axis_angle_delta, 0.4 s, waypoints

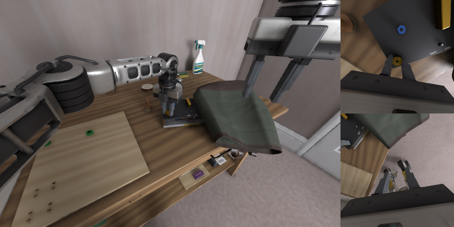R 346 -185 1061, 0 0 -100, -34 -94 0, 41. L 558 11 852, 0 0 -100, -47 -88 0, 24. Base. Head 0 38. Camera 126 0 1180, 79 0 -61, 0 -100 0

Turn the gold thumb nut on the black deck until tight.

right position: 0.0 0.0 0.0
left position: 0.0 0.1 0.0; rotation: -0.39 -0.01 0.92 1.1; gripper: 3.9
base: 0.0 0.0 0.0
head: 0.1 0.0
